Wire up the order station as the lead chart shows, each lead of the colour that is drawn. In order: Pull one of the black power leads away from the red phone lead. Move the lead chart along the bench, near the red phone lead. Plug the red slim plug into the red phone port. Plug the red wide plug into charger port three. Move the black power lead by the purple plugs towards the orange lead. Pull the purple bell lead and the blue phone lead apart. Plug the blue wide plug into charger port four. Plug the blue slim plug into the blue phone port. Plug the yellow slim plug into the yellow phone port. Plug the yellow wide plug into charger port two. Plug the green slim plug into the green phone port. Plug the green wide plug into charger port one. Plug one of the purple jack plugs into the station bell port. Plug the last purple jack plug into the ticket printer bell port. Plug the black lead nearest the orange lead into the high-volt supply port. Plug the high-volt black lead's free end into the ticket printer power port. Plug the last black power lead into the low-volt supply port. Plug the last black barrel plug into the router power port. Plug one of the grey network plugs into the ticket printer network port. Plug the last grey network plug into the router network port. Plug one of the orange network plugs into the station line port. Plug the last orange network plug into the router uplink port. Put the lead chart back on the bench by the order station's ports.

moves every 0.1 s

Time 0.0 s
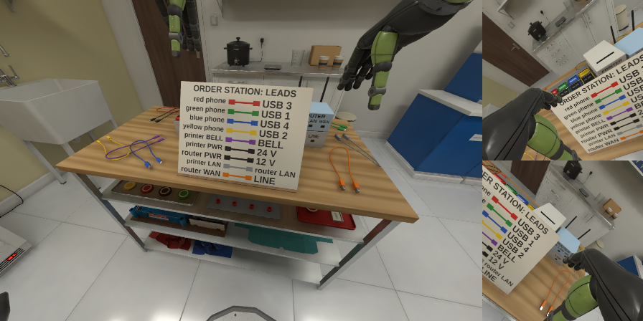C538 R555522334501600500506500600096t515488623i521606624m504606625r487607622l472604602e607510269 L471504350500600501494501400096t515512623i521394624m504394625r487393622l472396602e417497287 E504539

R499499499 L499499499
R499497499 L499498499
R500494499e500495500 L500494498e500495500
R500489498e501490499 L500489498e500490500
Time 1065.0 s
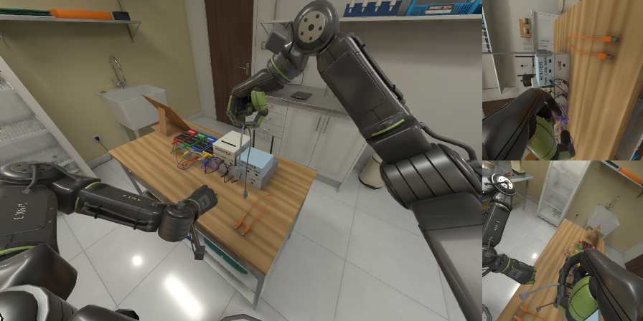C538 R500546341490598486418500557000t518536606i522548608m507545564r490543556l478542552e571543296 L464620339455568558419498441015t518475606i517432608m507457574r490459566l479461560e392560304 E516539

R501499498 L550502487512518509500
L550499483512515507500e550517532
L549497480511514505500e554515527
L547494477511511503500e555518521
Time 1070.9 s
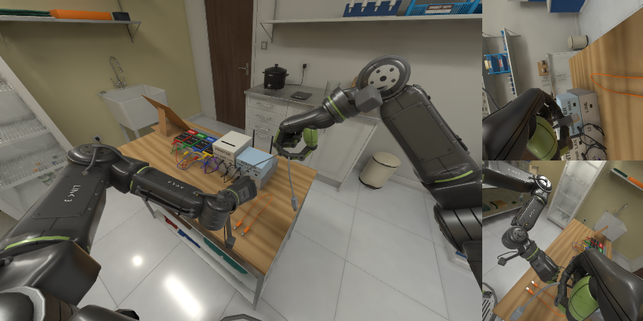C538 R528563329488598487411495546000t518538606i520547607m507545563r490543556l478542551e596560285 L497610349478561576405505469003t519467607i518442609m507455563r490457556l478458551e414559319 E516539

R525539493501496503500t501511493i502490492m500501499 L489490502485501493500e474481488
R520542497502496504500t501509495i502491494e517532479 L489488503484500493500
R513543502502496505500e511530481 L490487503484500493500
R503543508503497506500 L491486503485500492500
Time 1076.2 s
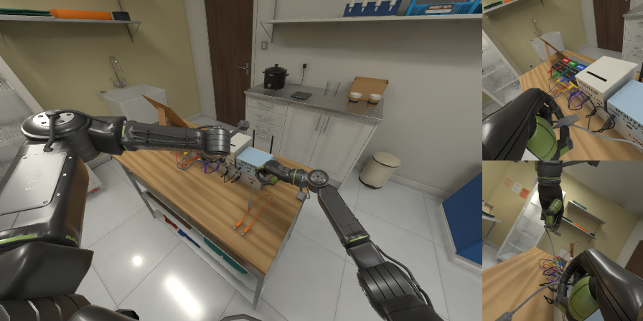C538 R514615366436573525441432544000t518538606i520547607m507546562r490544556l478542551e576606273 L477597371518594528569509428003t519467607i518442609m507455563r490457556l478458551e413540318 E516539

R502496508505504506500 L489542517504484494500e508522507
R502496506505503505500 L490543516503489496500e508522506
R501496504503503504500 L492540516502492497500e508521505
R501497503502502503500e497500502 L495534514501494498500
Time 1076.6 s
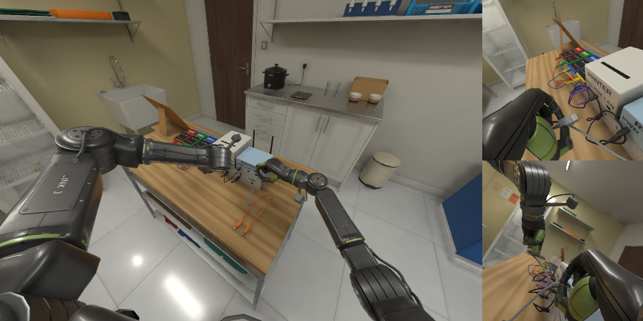C538 R514614370432566533448426542000t518538606i520547607m507546562r490544556l478542551e573608273 L472615379519592535582505443003t519467607i518442609m507455563r490457556l478458551e416549320 E516539

R501498502502501503500 L499528513501496499500
L502523514501498499500
L503522514
L503518513
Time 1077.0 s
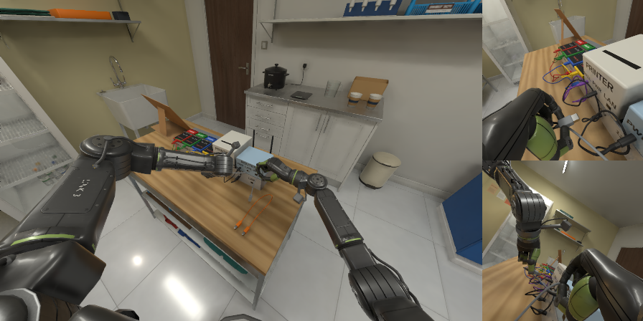C538 R514613371431563535451424541000t518538606i520547607m507546562r490544556l478542551e572608273 L472627386519591537584504446003t519467607i518442609m507455563r490457556l478458551e421556322 E516539

L503514510
L502507505
hold
hold
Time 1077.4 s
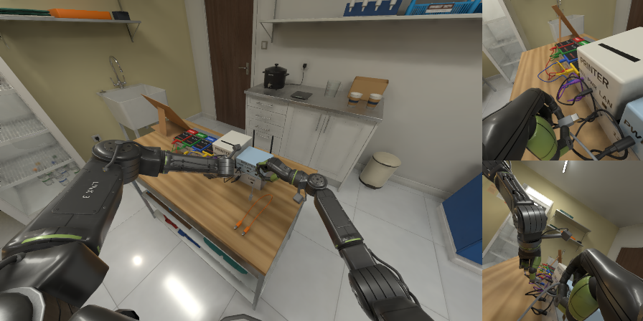C538 R514613371431563535450424541000t518538606i520547607m507546562r490544556l478542551e572608273 L473631389519591537584504446003t519467607i518442609m507455563r490457556l478458551e424559323 E516539

hold
hold
hold
R502502499498502497500
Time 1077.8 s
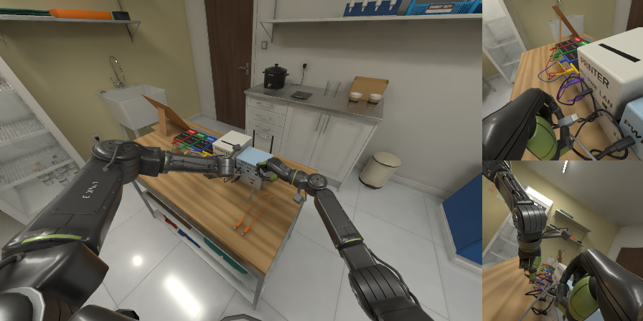C538 R514613371431563535450424541000t518538606i520547607m507546562r490544556l478542551e572608273 L473631389519591537584505446003t519467607i518442609m507455563r490457556l478458551e424559323 E516539

R504505500496503495500
R505506500496504495500
R505505499496503496500
R503502499498502498500
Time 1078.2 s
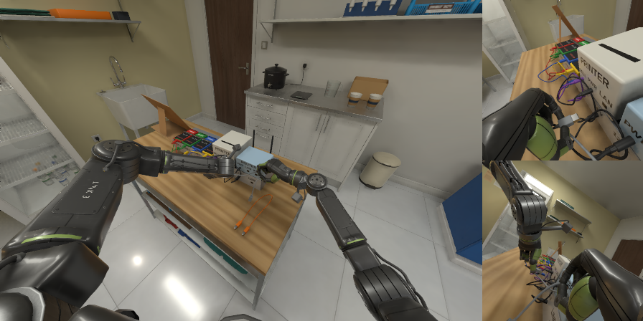C538 R516617371437570534448430548000t518538606i520547607m507546562r490544556l478542551e575607272 L473631389519591537584505446003t519467607i518442609m507455563r490457556l478458551e424559323 E516539

hold
hold
hold
hold
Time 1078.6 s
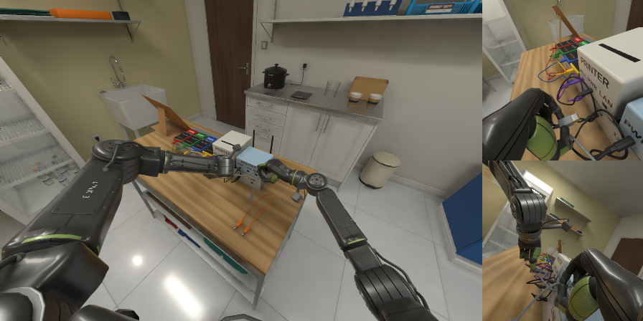C538 R516617371438570534448430549000t518538606i520547607m507546562r490544556l478542551e575607272 L473631389519591537584505446003t519467607i518442609m507455563r490457556l478458551e424559323 E516539

hold
hold
hold
L504498505501502499500
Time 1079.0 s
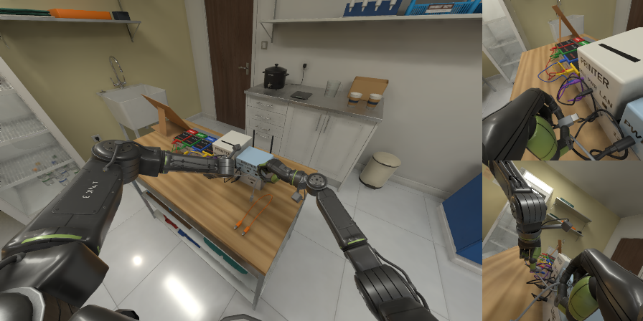C538 R516617371438570534448430549000t518538606i520547607m507546562r490544556l478542551e575607272 L473631389519591537584505446003t519467607i518442609m507455563r490457556l478458551e424559323 E516539

L507497511501505499500
L509497513501505500500
L509497512500503500500
L508498510500502500500e512498503
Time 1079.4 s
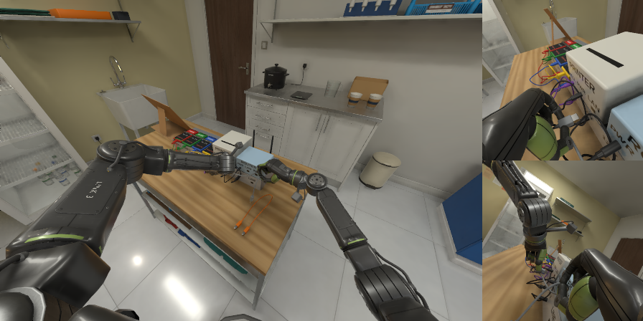C538 R516617371438570534448430549000t518538606i520547607m507546562r490544556l478542551e575607272 L476631395522591536581504441003t519467607i518442609m507455563r490457556l478458551e426559323 E516539

L507498509
L507498509
L506499506
L503498503
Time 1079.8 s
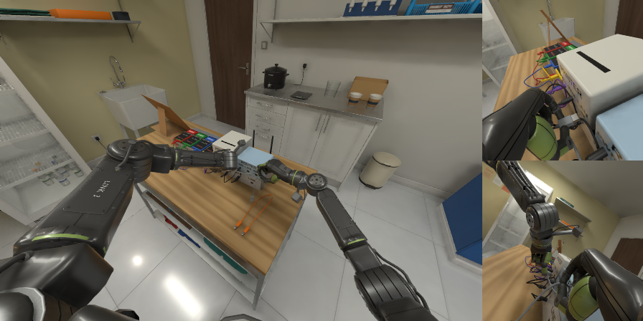C538 R516617371438570534448430549000t518538606i520547607m507546562r490544556l478542551e575607272 L479631399522591536580504440003t519467607i518442609m507455563r490457556l478458551e430560324 E516539

hold
hold
hold
hold
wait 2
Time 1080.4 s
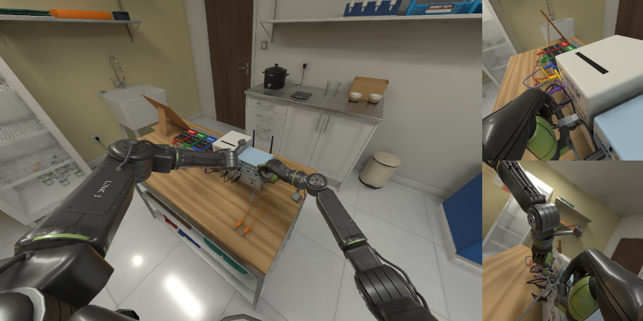C538 R516617371438570534448430549000t518538606i520547607m507546562r490544556l478542551e575607272 L479631399522591536580504440003t519467607i518442609m507455563r490457556l478458551e431560325 E516539

hold
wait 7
L502500499
L504501500
L503503500
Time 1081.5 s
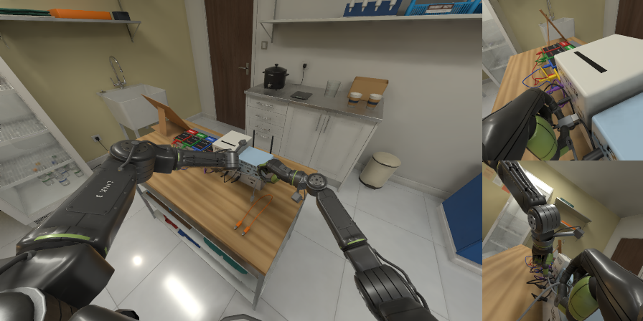C538 R516617371438570534448430549000t518538606i520547607m507546562r490544556l478542551e575607272 L480631399522591536580504440003t519467607i518442609m507455563r490457556l478458551e432560325 E516539

L502505499
L501506499
L501505499
L501500499
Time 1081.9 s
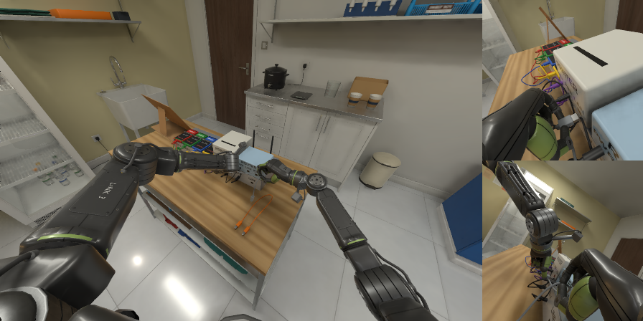C538 R516617371438571534448430549000t518538606i520547607m507546562r490544556l478542551e575607272 L480634400522591536580504440003t519467607i518442609m507455563r490457556l478458551e432562325 E516539

L501495498
L500493498
L499493498
L499493498
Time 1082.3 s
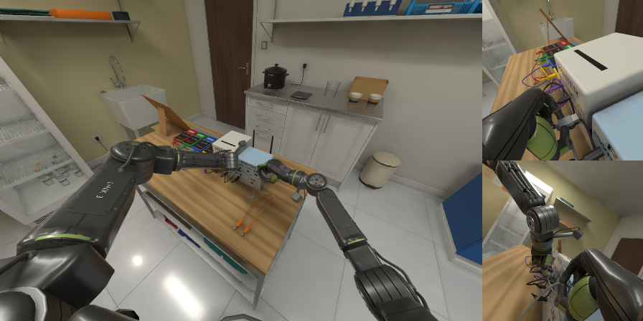C538 R516617371438570534448430549000t518538606i520547607m507546562r490544556l478542551e575607272 L479632399522590536580504440003t519467607i518442609m507455563r490457556l478458551e431561325 E516539

L499493498
hold
hold
hold
L500498500
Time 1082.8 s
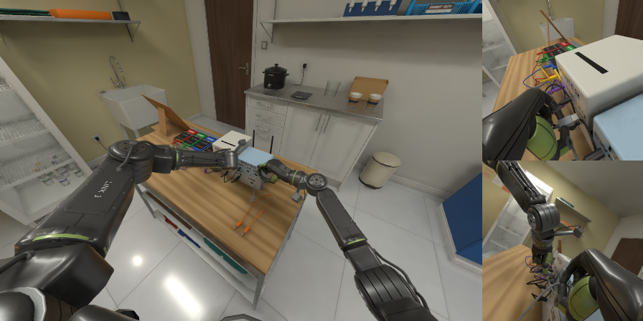C538 R516617371438570534448430549000t518538606i520547607m507546562r490544556l478542551e575607272 L479631399522591536580504440003t519467607i518442609m507455563r490457556l478458551e431560324 E516539

L500498501
L500498501
L501498501
hold
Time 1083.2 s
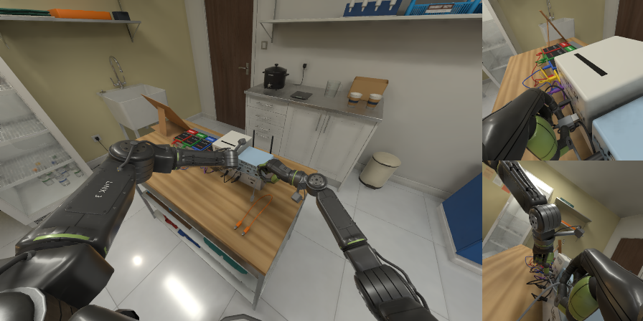C538 R516617371438570534448430549000t518538606i520547607m507546562r490544556l478542551e575607272 L479631400522591536580504440003t519467607i518442609m507455563r490457556l478458551e431560325 E516539

L502499500
L502499500
hold
L501498500
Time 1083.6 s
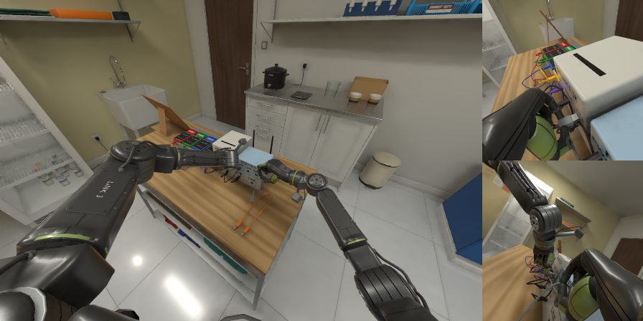C538 R516617371438570534448430549000t518538606i520547607m507546562r490544556l478542551e575607272 L479631401522591536580504440003t519467607i518442609m507455563r490457556l478458551e432560325 E516539

L500498501
L501499500
L503499500
L503498499
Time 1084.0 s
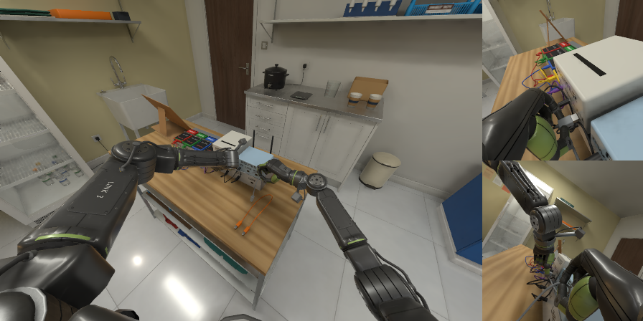C538 R516617371438570534448430549000t518538606i520547607m507546562r490544556l478542551e575607273 L480631401522591536580504440003t519467607i518442609m507455563r490457556l478458551e432561325 E516539

L503496499
L502496501
hold
L503497502
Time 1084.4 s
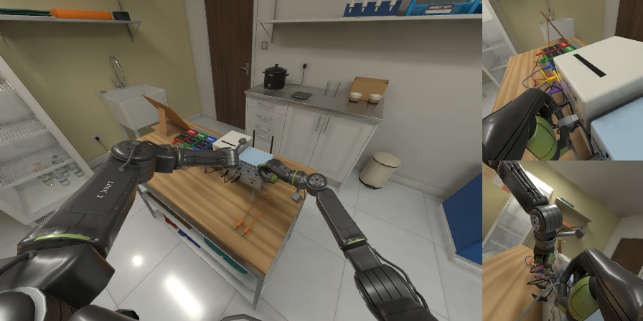C538 R516617371438570534448430549000t518538606i520547607m507546562r490544556l478542551e575607273 L480630401522591536580504440003t518467607i518442609m507455563r490457556l478458551e432561325 E516539

L504497502
hold
hold
hold
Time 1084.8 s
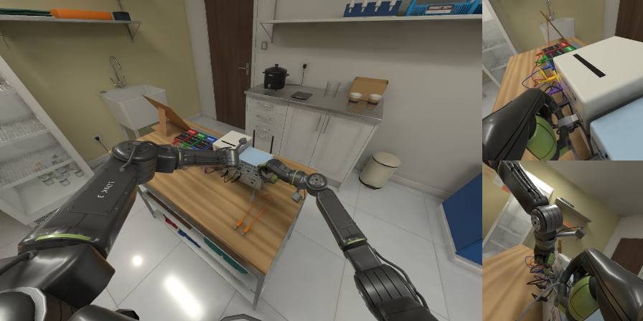C538 R516617372438570534448430549000t518538606i520547607m507546562r490544556l478542551e575607273 L480630401522591536580504440003t518467607i518442609m507455563r490457556l478458551e433561325 E516539

hold
hold
hold
hold
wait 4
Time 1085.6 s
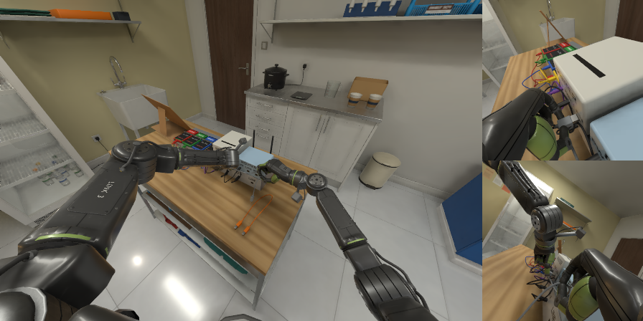C538 R516617372438570534448430549000t518538606i520547607m507546562r490544556l478542551e575607273 L480630401522591536580504441003t517467607i518442609m507455563r490457556l478458551e433561325 E516539

hold
hold
hold
hold
hold
